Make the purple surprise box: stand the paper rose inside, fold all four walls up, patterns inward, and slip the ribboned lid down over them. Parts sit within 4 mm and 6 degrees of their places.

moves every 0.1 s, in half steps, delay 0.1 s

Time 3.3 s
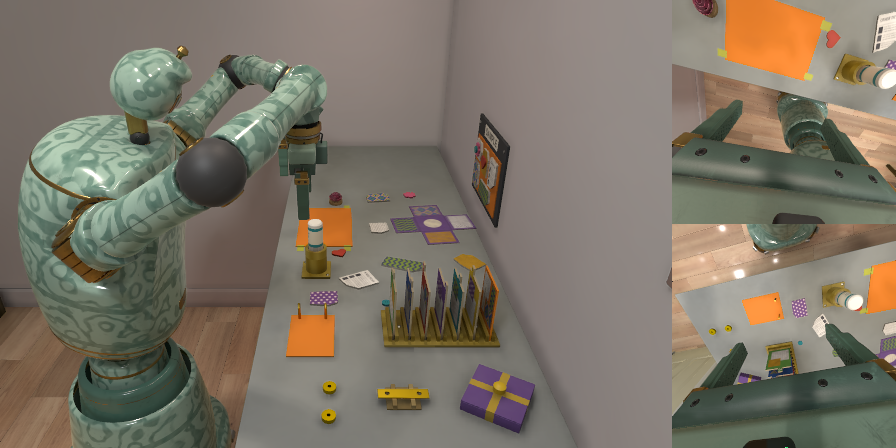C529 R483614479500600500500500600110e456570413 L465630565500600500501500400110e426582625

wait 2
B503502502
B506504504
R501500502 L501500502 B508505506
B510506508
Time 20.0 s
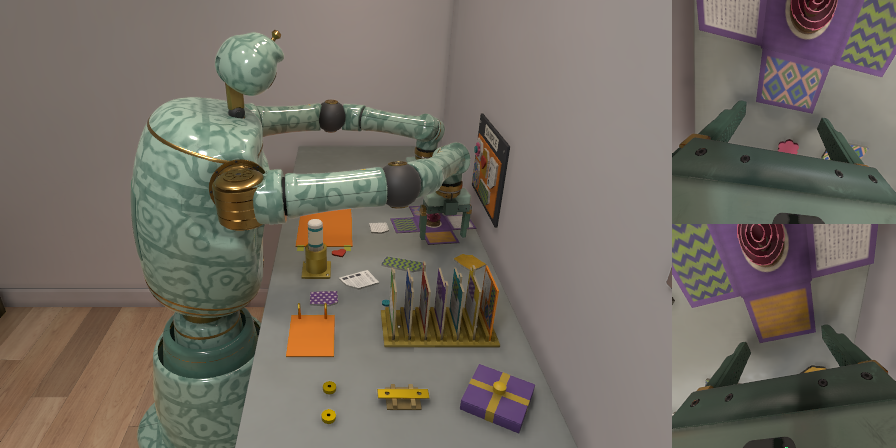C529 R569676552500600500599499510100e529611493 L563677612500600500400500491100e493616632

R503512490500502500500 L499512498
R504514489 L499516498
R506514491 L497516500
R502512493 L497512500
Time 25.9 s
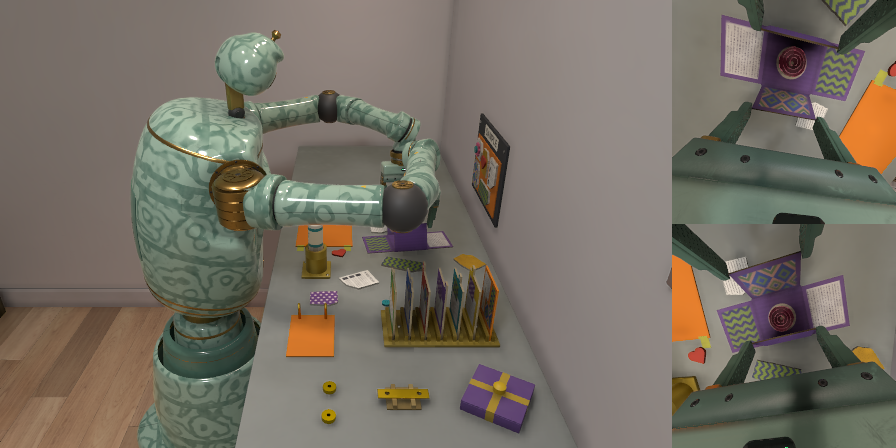C529 R546666548499597524600499510086e527609465 L542665572502598483401500489086e492610634

R501500502 L500504464477502500500
L500508467480502500500
L499512473484500499500
L499512478487500500500
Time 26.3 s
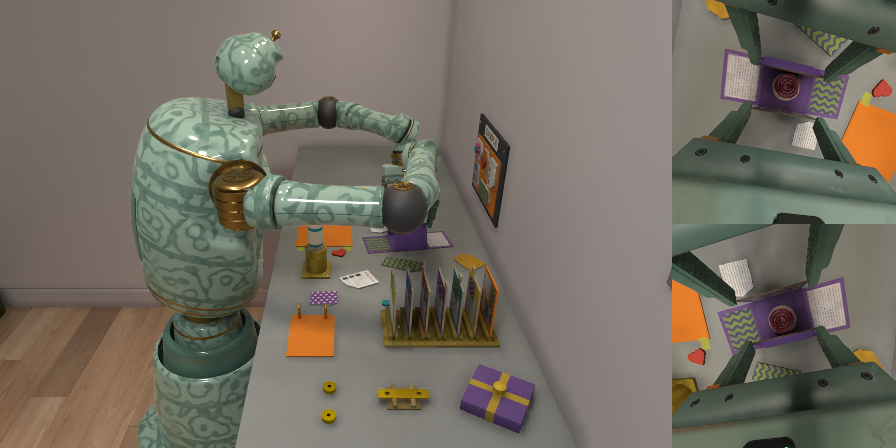C529 R546666548498597525599499510086e527610465 L543666565504595468401501489086e492615635

L498512484491502502500
L496512491495500504500
R500498500500502500500 L495510496
R500500500500502500514 L496508501500500503514
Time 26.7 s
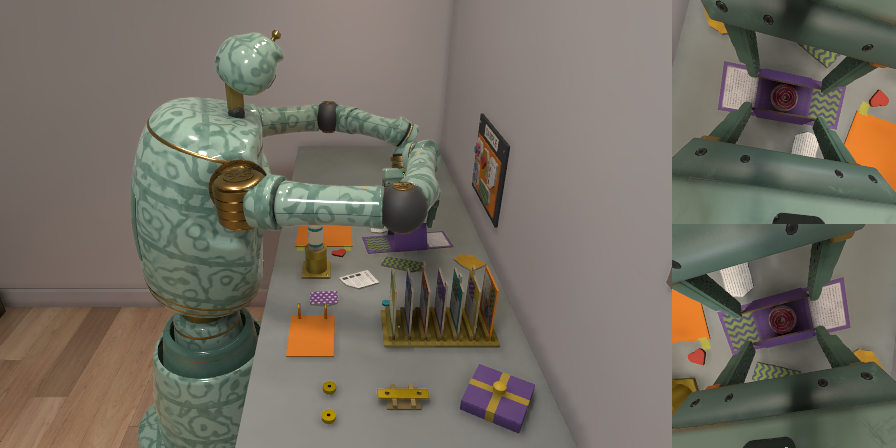C529 R546666548498597525600499510086e527610465 L544666562505593463401501490086e492618635

L496508501
hold
R499498498 L498500501501500502500
hold
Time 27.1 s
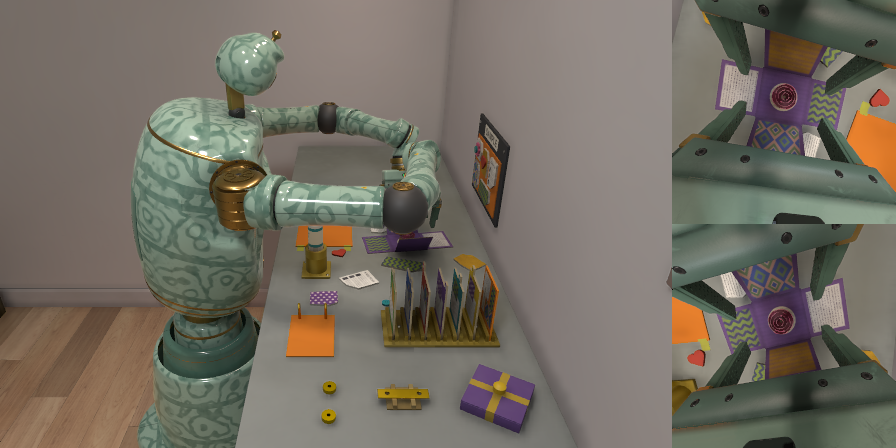C529 R547666548499597525600499509100e527610465 L543668563504593463401500490100e492618635

hold
L499498498
L499498498
hold
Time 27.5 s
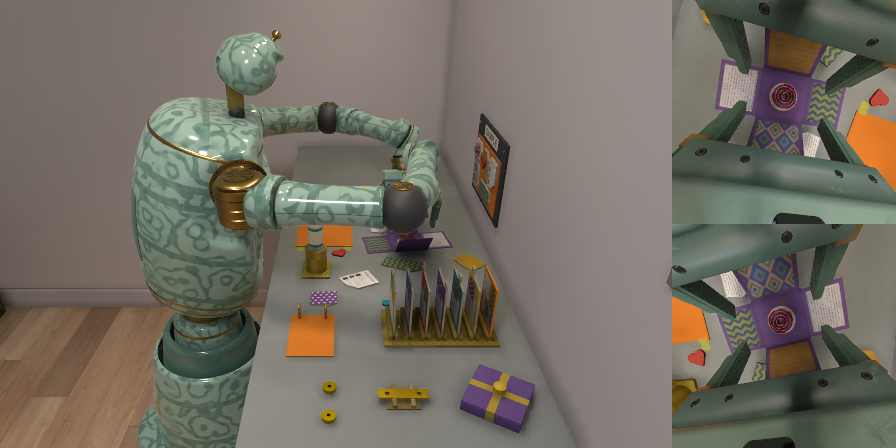C529 R547666548499597525600499509100e527610465 L543667562503593463401500490100e492618635

hold
hold
hold
L497500500
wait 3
R500496493497500500500 L499498508504500499500
R501494484492500499500 L498494517508500501500
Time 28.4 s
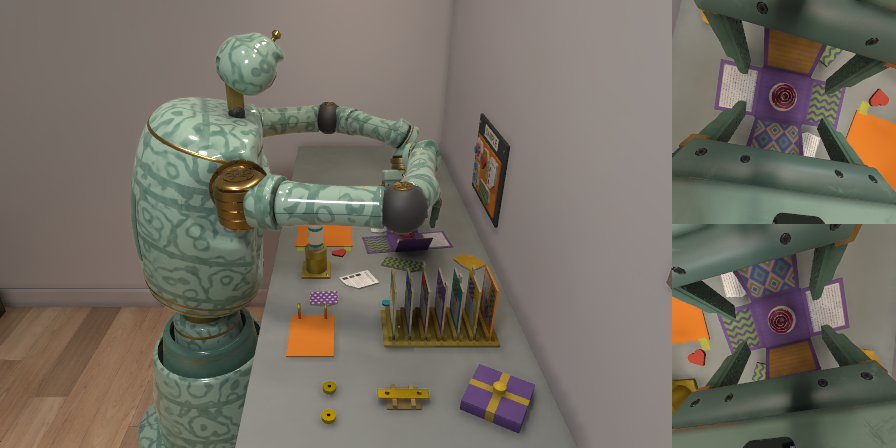C529 R547666548499597525600499509100e527609465 L543668563503593464401500490100e492618635

R503492470486500498500 L496490528514500502500
R504490459480498497500 L494488538521498501500
R507488457476492498500 L487486543525492503500
R515488461475484497500 L480484540525482506500
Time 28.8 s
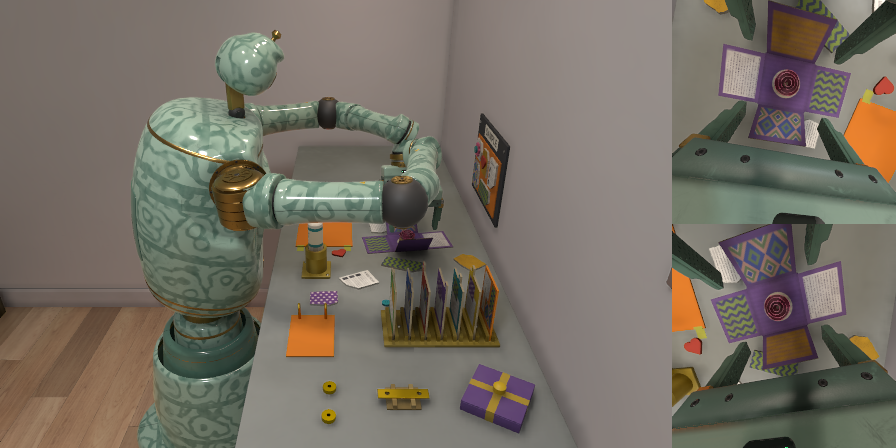C529 R548664541500599513599499511100e527604465 L542666569503597476401500488100e491612636

R525490476481470495500 L471486525522468509500
R532492493488456497500 L463488508517456509500
R539496508493446498500 L457492490510446510500
R541498521497438500500 L454496480506438508500
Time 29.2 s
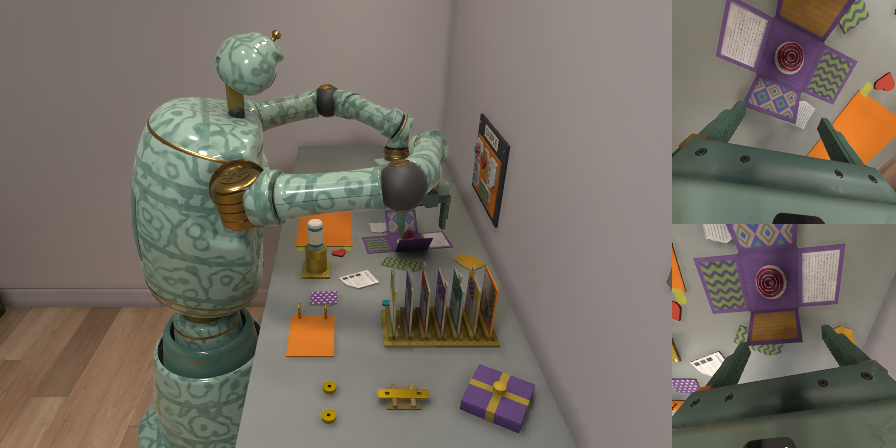C529 R554662537500600501593499536100e527599471 L535663574501600491408497462100e491602636

R542500528500434500500 L453498471505432506500
R541500531502434499500 L455498467504432505500
R540500532500434497500 L458498464504432505500
R538500536499432498500 L459500463504432505500e502450463
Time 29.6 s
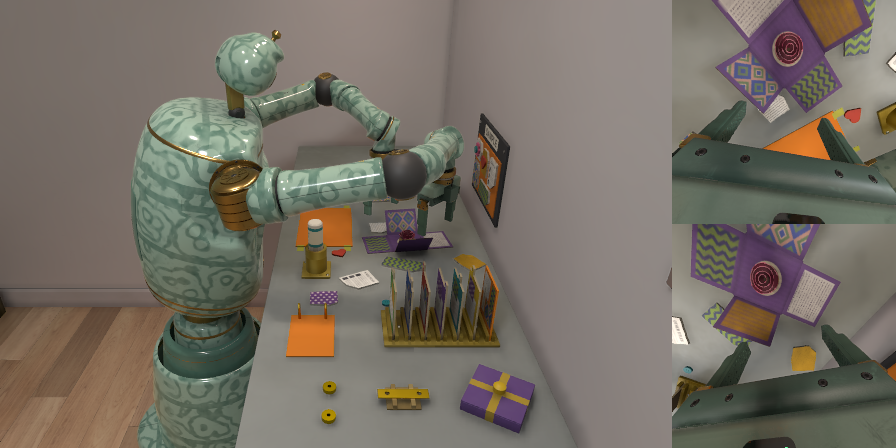C529 R563662543500600500565500576100e528599482 L526663567501600494438496422100e491593632

R535500539500432500500 L460500460504432505500e501450459
R533502540502434499500 L464500460505432504500e502456453
R529508538502440499500 L469508463504440502500
R525516533502448499500 L476516468503450500500
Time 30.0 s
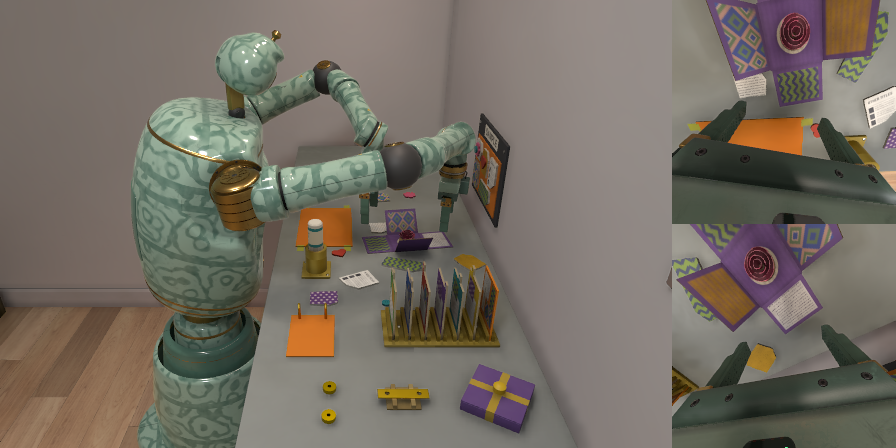C529 R571662551500600500520500598100e527601497 L518663558501600498485499401100e491584621

R519526525502460499500 L482528476501464502500
R512534519500472500500 L487540483501476502500
R507538510500484500500 L493544490500488500500
R501540504 L498540497
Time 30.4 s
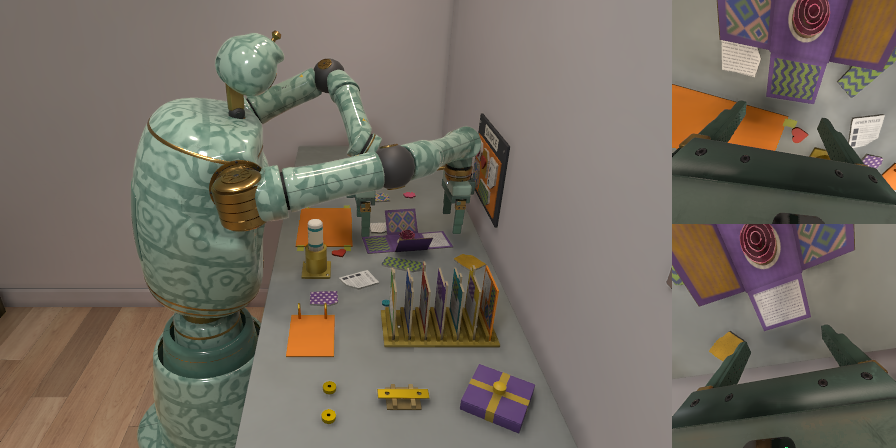C529 R575669557499600500492500600100e526607505 L514670554500600500510500400100e493585616

R498530501 L499530498500500500500
R500516500500500497500 L498518501
R499506498 L498508501
R497502500
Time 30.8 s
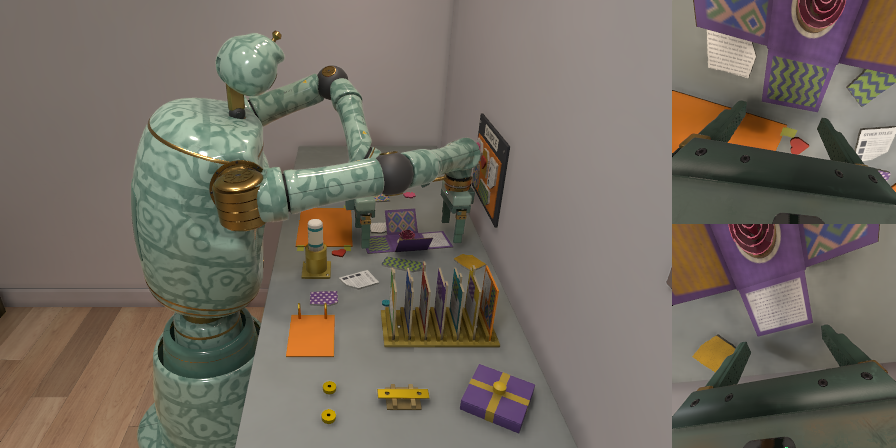C529 R576675557500600500491500600100e526609505 L514676554500600500510500401100e495588615

hold
hold
hold
R500498500
hold
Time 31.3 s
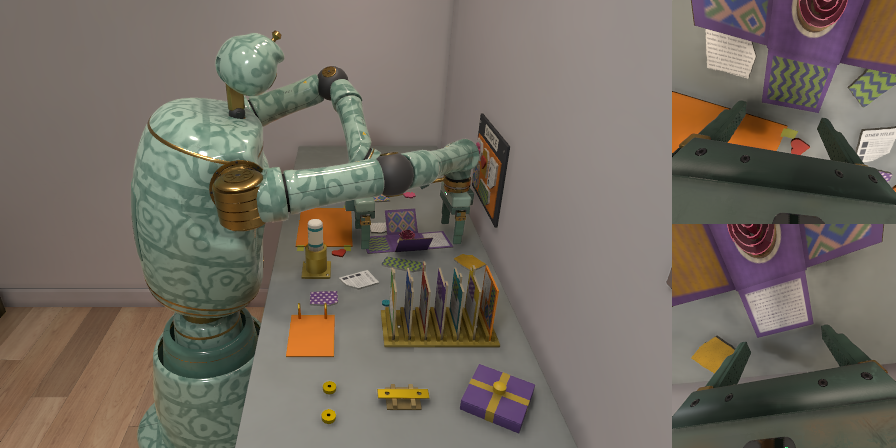C529 R576675557500600500491500600100e526610505 L514677554500600500510500401100e495588615

hold
hold
R497502500 L500502497
R498506501500498500500 L502504496500498500500
R498510501 L502508493
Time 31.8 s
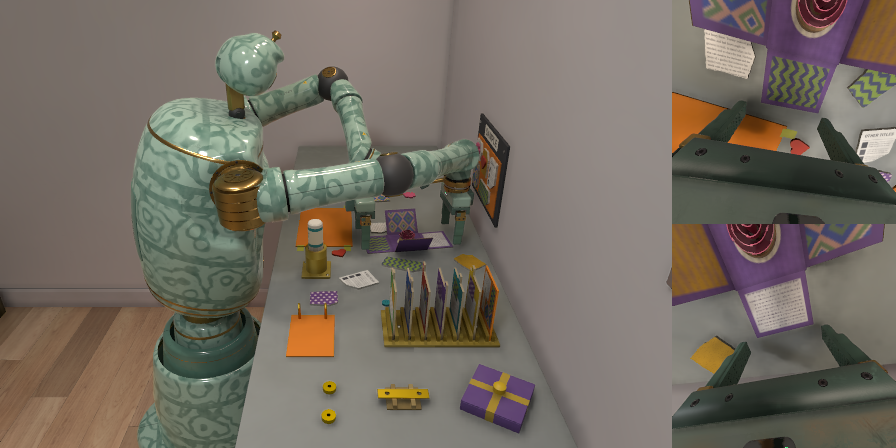C529 R575676557500600500490500600100e526610505 L514677553500600500511500401100e495588614

R498512501500498500500 L502510493500498500500
R498514501500496500500 L502514493
R498516501 L502514493499498498500
R498514501 L502512496
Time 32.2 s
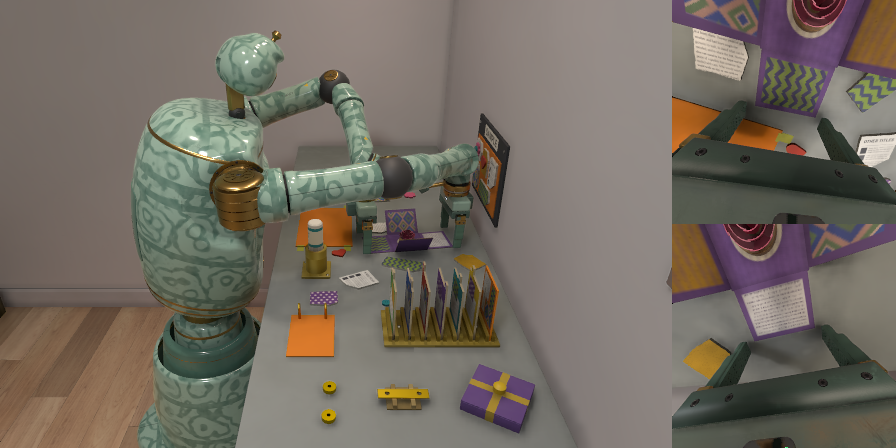C529 R575679557500600500488500599100e526612506 L515680552500600500512500401100e496591613

R500510500 L499510498
R500506500500500500500 L497506500
R499506498 L500504500
hold
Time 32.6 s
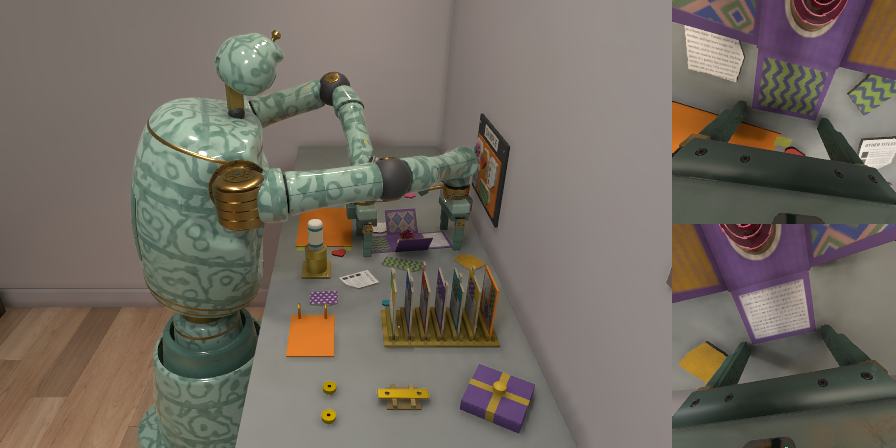C529 R575680557500600499488501599100e526613507 L515681552500600500512500401100e496591612

L500504500
L500504500500500500500
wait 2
R500502500 L500502500
R500500500498500501500 L500500500
hold
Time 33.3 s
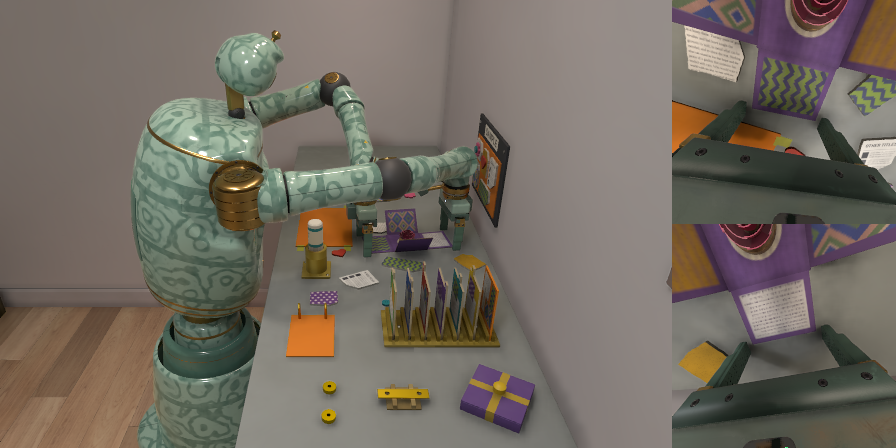C529 R575680557500600499488501599100e525613507 L515681552500600500512500401100e496591612

hold
R499500498500500500484 L500500500500500500483
hold
hold
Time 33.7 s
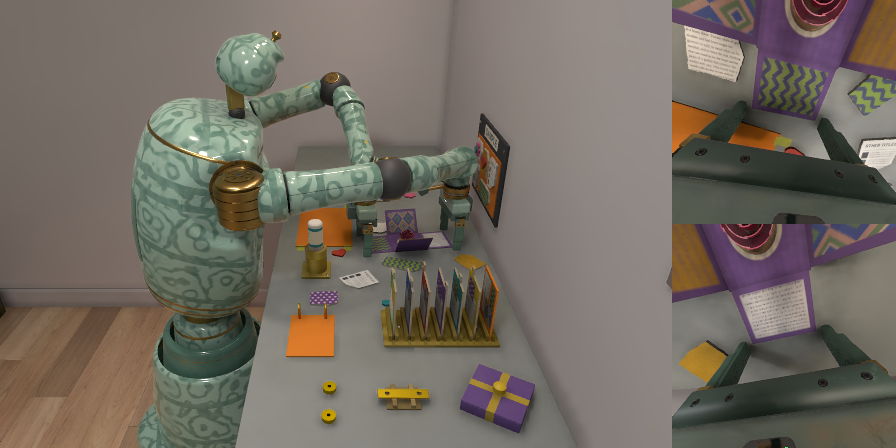C529 R575680557500600499488501599086e525613507 L515681552500600500512500401100e496591612

hold
hold
hold
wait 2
R500496500501500494500 L499496498499500506500
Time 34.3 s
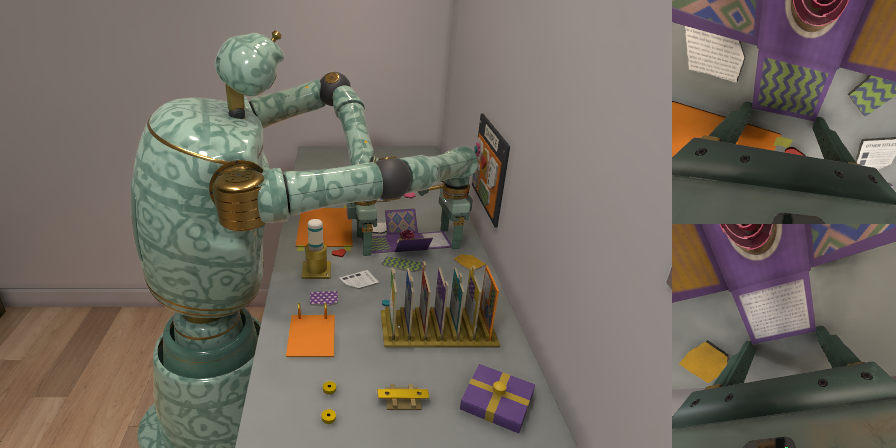C529 R575680557500600499488501599086e525613507 L515681552500600500512500401086e496591612

R499492498502500489500 L500492500498500511500
R499486498501500484500 L502488499498500514500
R494482499502500483500 L503484500497500515500
R492478499 L503478500497500510500
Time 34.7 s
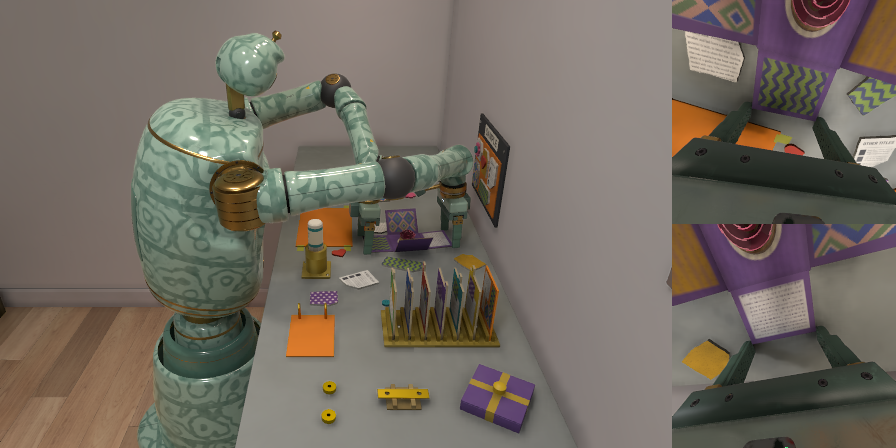C529 R575678557510600499488502599086e527609500 L515680552491600499512500401086e497593613

R489476498 L506476501
R484472499501500504500 L511476502502498496500
R480470500499500508493 L513476500502498493500
R476468498498498511500 L511476502501500492500
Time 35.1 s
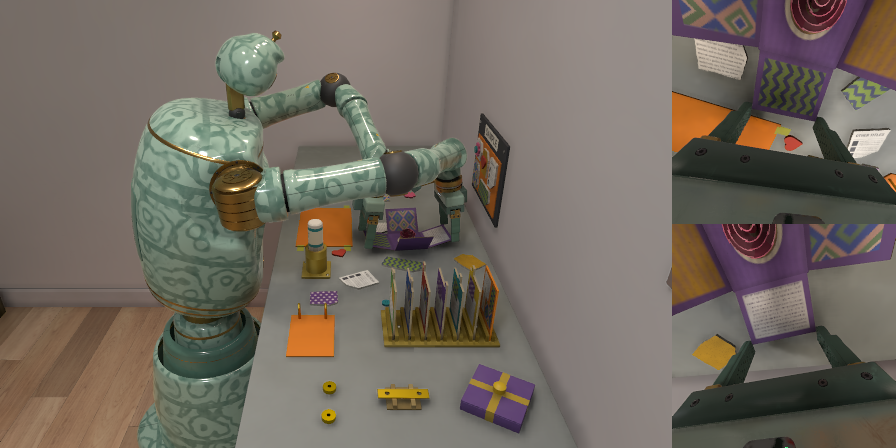C529 R574673557511599500489501599087e527605498 L517675552489599499513500401086e496591613

R470468497500498513500 L511480502500502490500
R465472497498500514500 L512484503500500490500
R462474496498500514500 L514484502500500490500
R460480493498500517500 L514486502502500489500
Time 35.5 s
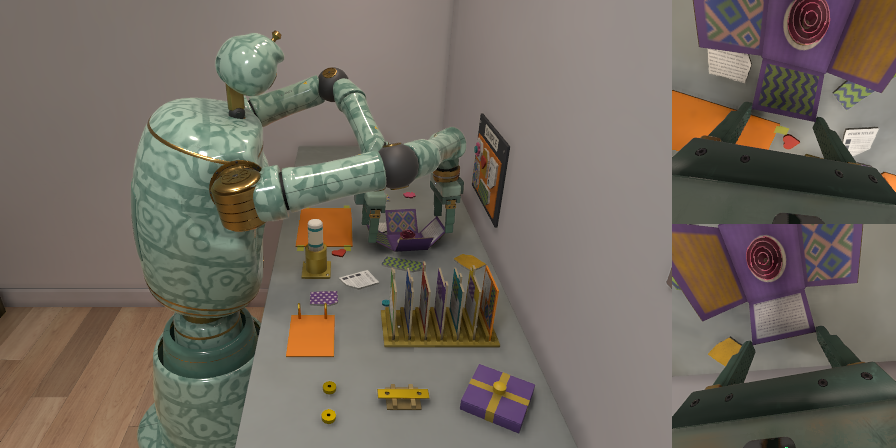C529 R568666556503600499488502599086e527600497 L519671552495600499512500401086e495587614

R458486494499500518500 L513488500502500489500
R458494494499500518500 L514488502502500489500
R458500494498500517500 L514488502502500489500
R464504495498500517500 L517488502500500487500
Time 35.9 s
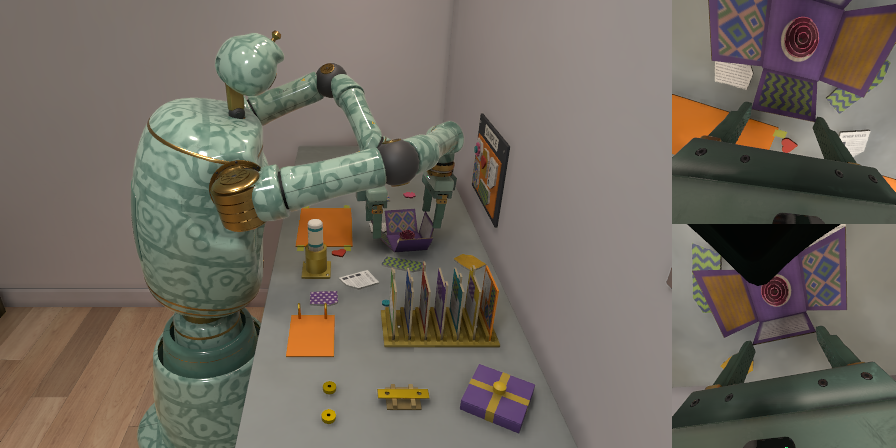C529 R559663555490600498488501599086e527599495 L522668552503600501512500401086e494585613

R469508496497500515500 L520488503501500484500
R478508497497500512500 L525490503503500480500
R483510498499500508500 L528492504504500479500
L532494506503500478500
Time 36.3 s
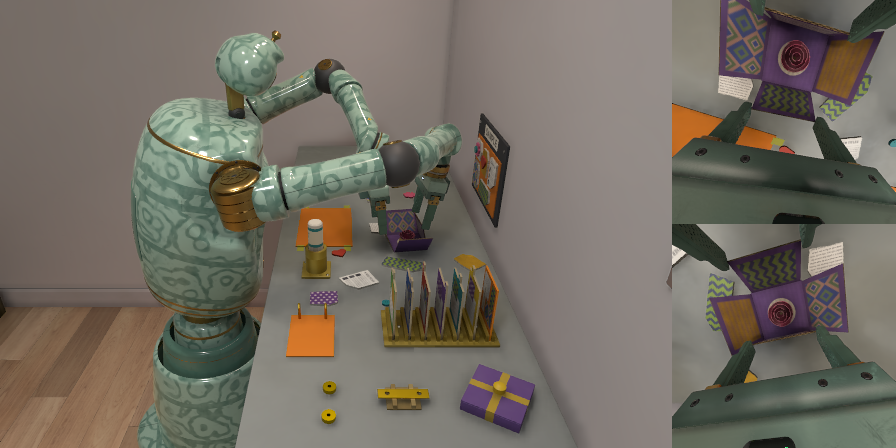C529 R553664554480598497488501599086e527600495 L527666553515599502513500401086e493582613

R497506500498500501500 L535498506503500475500
R500504500498500501500 L535502506503500475500
R500504500 L531506504504500479500
L528508504502500483500
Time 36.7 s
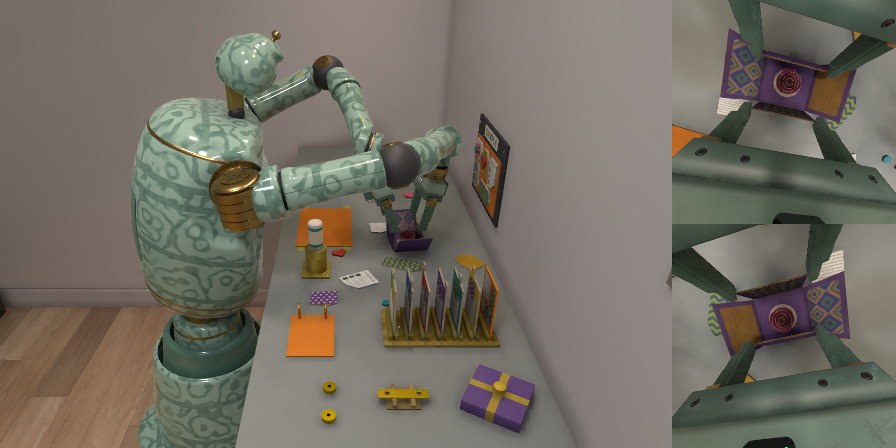C529 R552665554478598497488501599086e527601495 L534665554532595504513500401086e492580611

L522510503502502486500
L514510502503502490500
L506508501502500496500
L503506500
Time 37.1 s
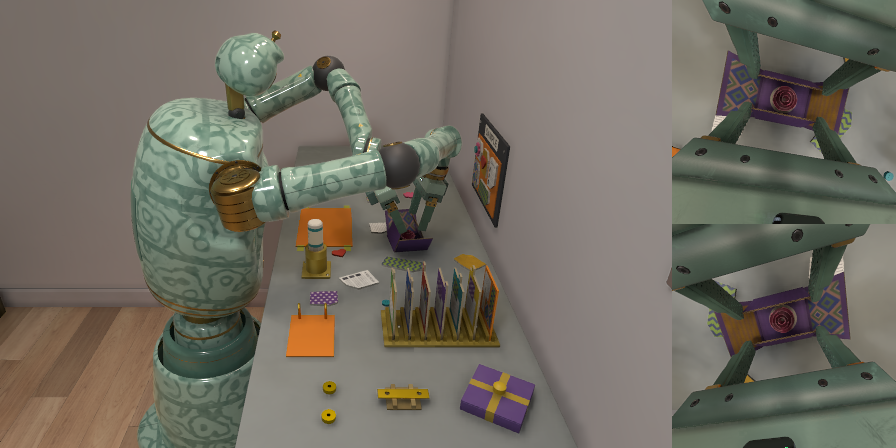C529 R551665554478597496488501599086e527601495 L539666554541591505512500401086e493580610

R503504500499500498514 L500506500500500500514
hold
hold
hold
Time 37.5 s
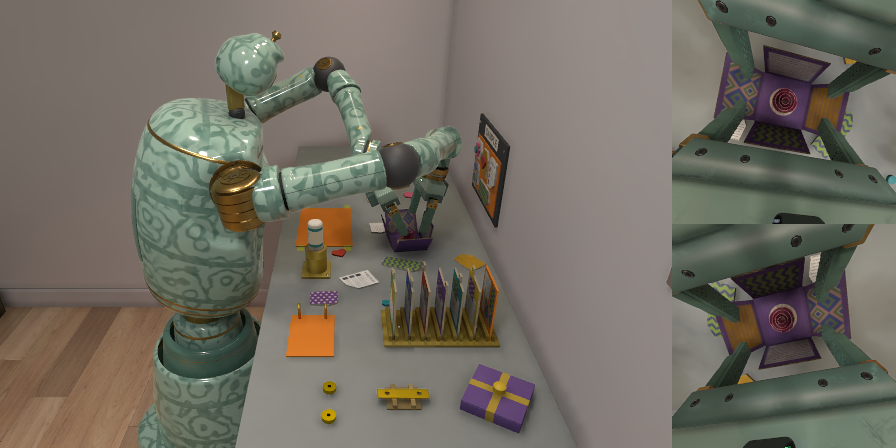C529 R552665554478597496488501599100e527601495 L539667555542591505512500401100e493581610

hold
hold
hold
hold
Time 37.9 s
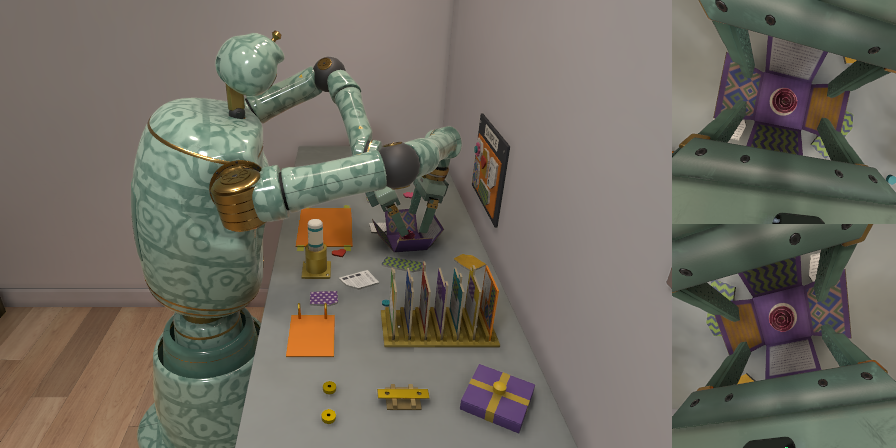C529 R552665554479598496488502599100e527601495 L539667554542591505512500401100e493581610

R506496501502500496500 L494498499500500503500
R514494502501500492500 L490496500501500504500
R527492502502500486500 L486494498500500507500
R538488501503500480460 L479494496498500511500
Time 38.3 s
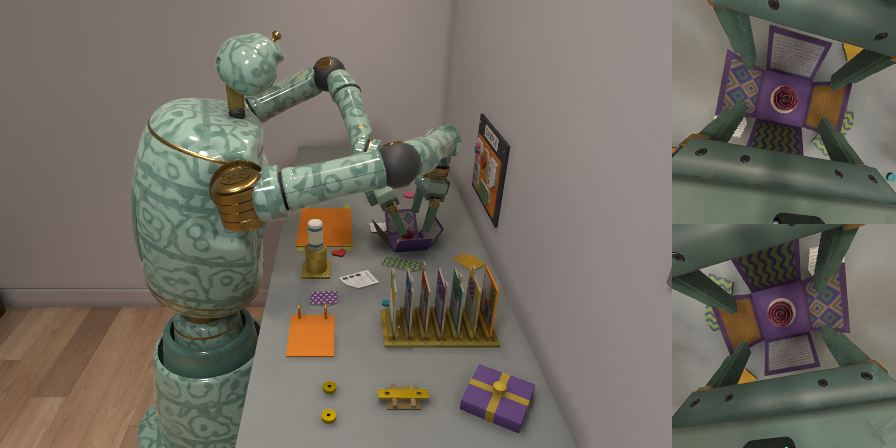C529 R555664555484599497488501599100e527600495 L537667554539592505512500401100e492580610

R545482493502506476460 L472494496498500514500
R544478479502512476475 L468492497497500515500
R536472458501522482500 L466490495498500517500
R525468438502530489500 L466490495498502517500
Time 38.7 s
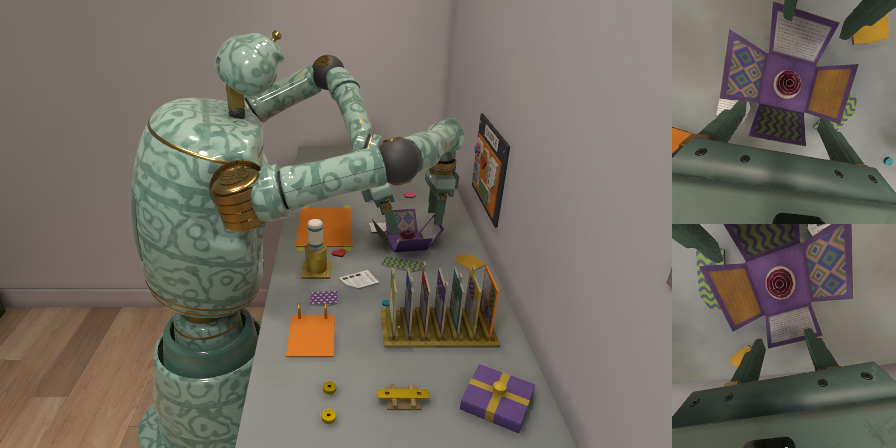C529 R565660550500600498498502600055e527596489 L531665554528596503512500401100e492579612

R514464419501538494500 L470492497498502514500
R505462408499544498500 L473492501496504511480
R502460400498546501500 L478492504495510506500
R499460400498546501500e484488417 L484492509496514501500
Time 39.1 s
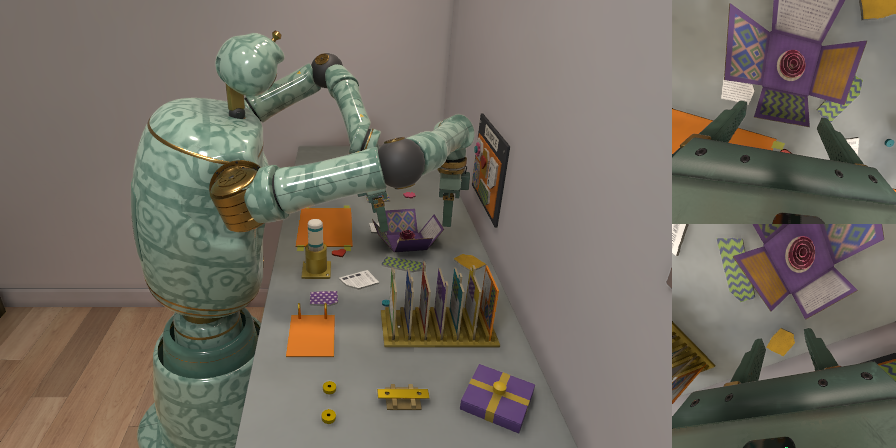C529 R567652530503600498529501596055e525591472 L525663554520598500508498400080e491579616

R499462400498546501500e481490422 L491494514494518495500
R501462399498548501500e474482427 L495496516493520490500
R501464399497548502500 L496496521493520488500
R502466400497546502500 L497498520492522486500
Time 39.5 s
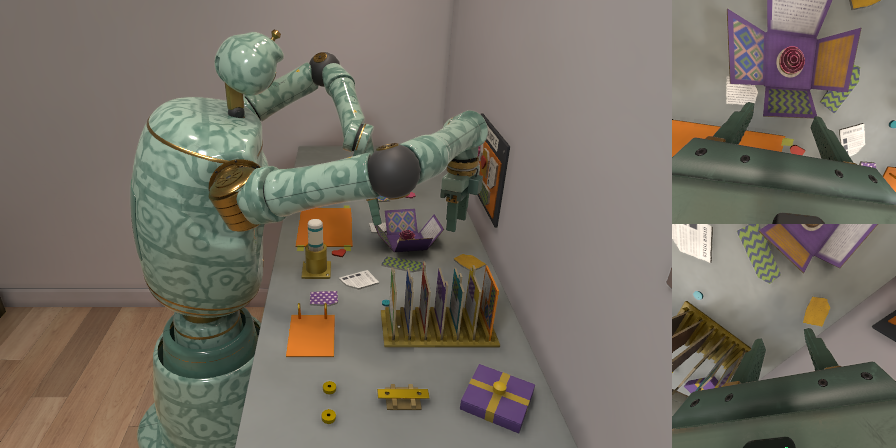C529 R567644508501600497561501579055e520588455 L524662557526596491493493400080e489581625

R501472399497546502500 L497496520493522485500
R501480396498548501500 L496498518493520485500
R501488393497550500500 L496498518493520485500
R501494393496550501500 L497498520496520485500
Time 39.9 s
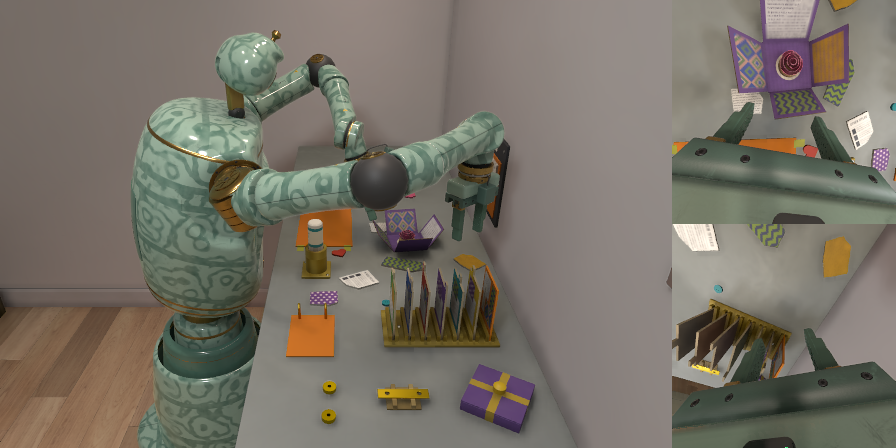C529 R567639485500600497586502552055e512587441 L523662561534592481476489403080e485585636

R500498394496550501500 L497496520496520485500
R501498393497550500500 L497496520495520484500
R501498393497550500500 L497498520497520482500
R501498393496550501500 L497498520497520482500
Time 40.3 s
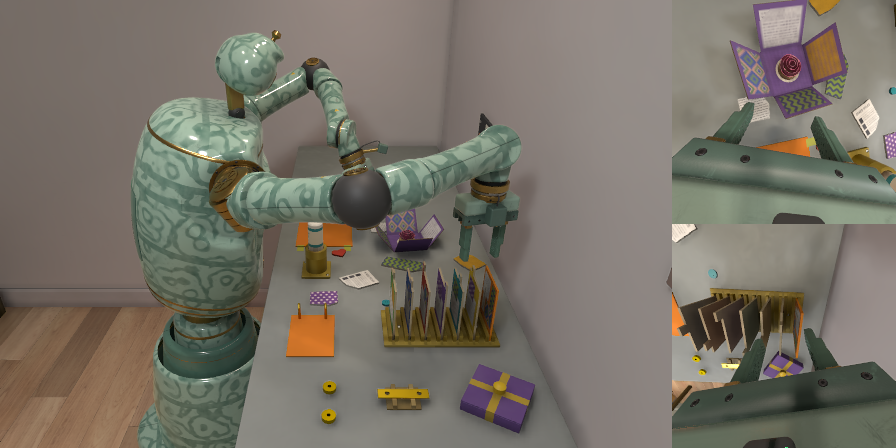C529 R567639462498600496599503516055e505590430 L523661566542587473460490409080e480589646

R501498393496550501500 L497498520497520482500
R503498395494548499500 L496498521497518482500
R502506398494546499500 L496498518498518481500
R500514404496544498500 L496498518498516481500
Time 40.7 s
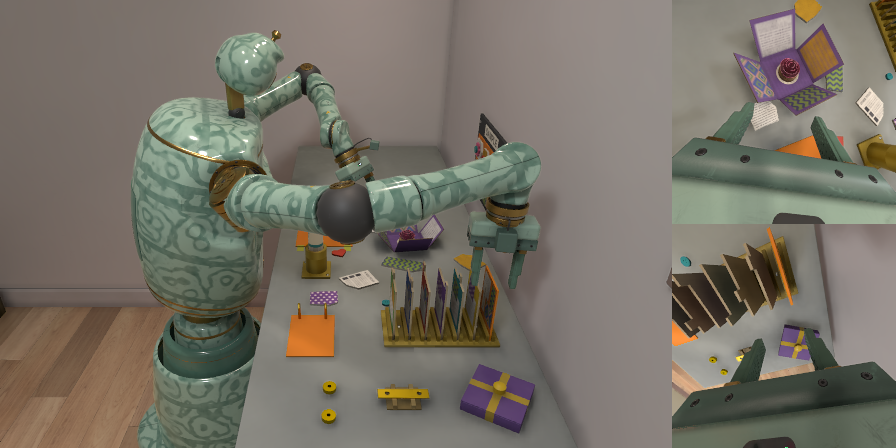C529 R568640439496600494598503479055e500592425 L522661570549580464446495416080e474595655

R501534416496540498500 L497504515498514484500
R501552429496534498500 L498510511499510488500
R501570442497526500500 L499518508500506493500
R501580452497522500500 L499522506499504496500
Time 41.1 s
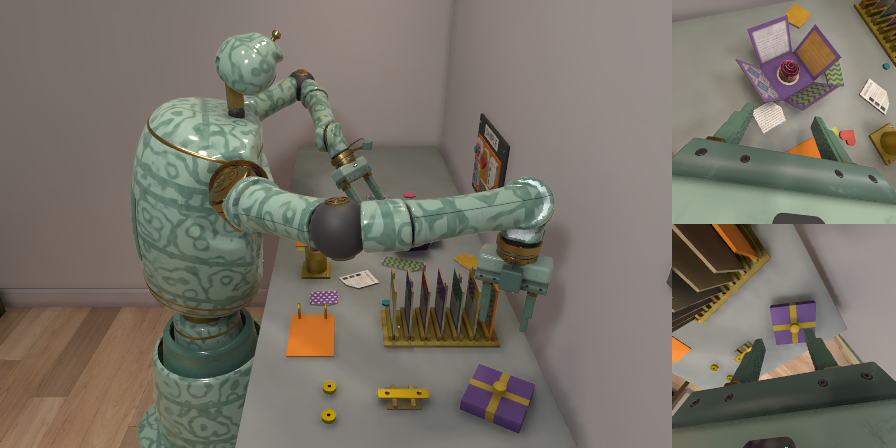C529 R568651423495600493589502454055e498598422 L522663573553574459439500421080e470601660

R500576464497518500500 L500524503
R499564473499512498500 L500520500
R500544480499508498500 L500514500
R499526488499506498500 L499508498
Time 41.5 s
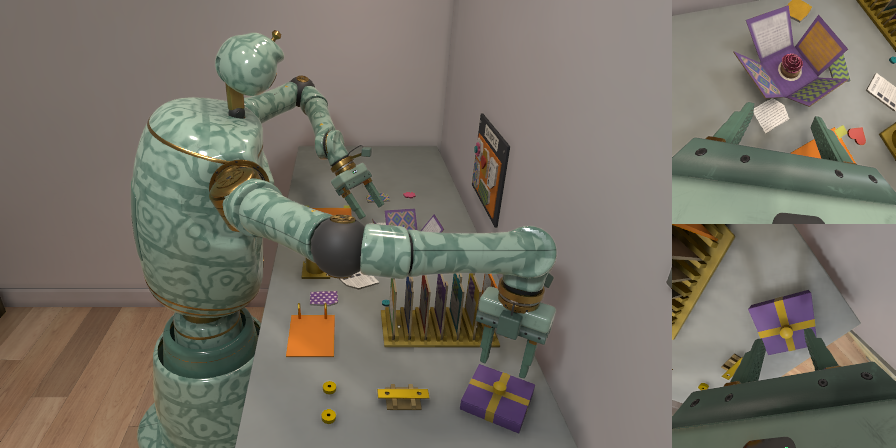C529 R568665416494600493583501445055e499604421 L522668573553574458438500421080e470605661

R500512497
R499504498 L498500501
hold
hold
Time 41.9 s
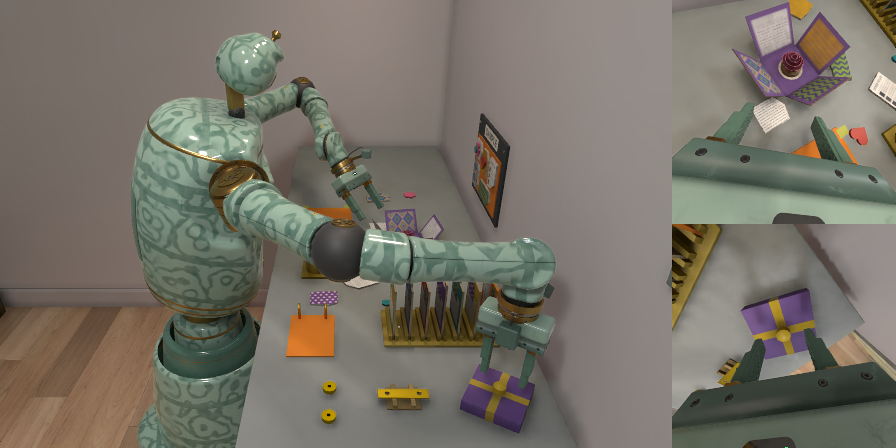C529 R568667416495600492583500444055e499605421 L522668573553574458438500421080e470606661

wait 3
R499506498
R499514498
R496522498
R495526496502498499500
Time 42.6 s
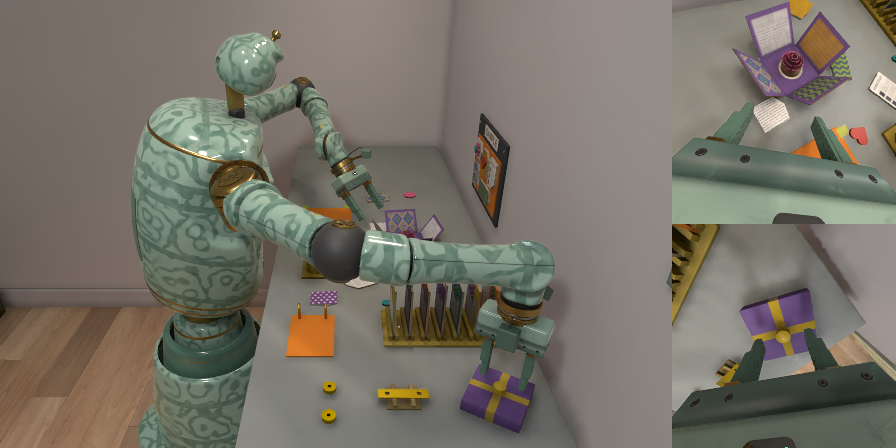C529 R568669415495600492583500444055e499606420 L522668573553574458438500421080e470606661

R495522496
R496516498
R497508500
hold
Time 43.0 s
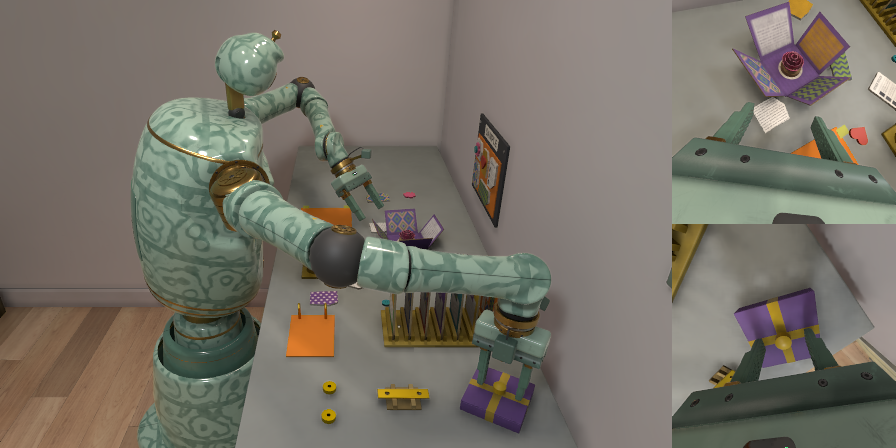C529 R567674415495600493583500445055e498608420 L522668573553574458438500421080e470606661

hold
R500498500500500500460
R500498500500500500460
R498500501500500500460
